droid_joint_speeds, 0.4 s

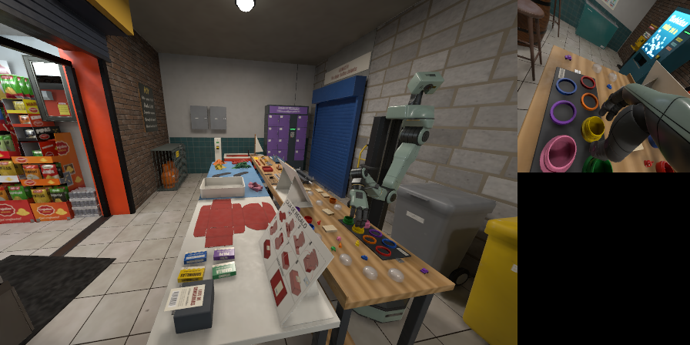R joints 75 15 112 26 -98 -35, 310 -468 61, 0 0 -100, 86 -50 0, 56, tips 20 19 149, 31 93 150, 8 94 150, -13 49 80. Torso joints 664. Base. Camera 1046 -1124 565, -95 14 -28, 14 99 2

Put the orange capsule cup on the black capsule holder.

[0.30, -0.24, 0.43, -0.16, -0.09, 0.31, 0.52, 0.000, 0.000, 0.000, 0.000, 0.000, 0.000, 0.000, 0.000, 0.000, 0.000, 0.000, 0.000, 0.000, 0.000, 0.000, 0.000]
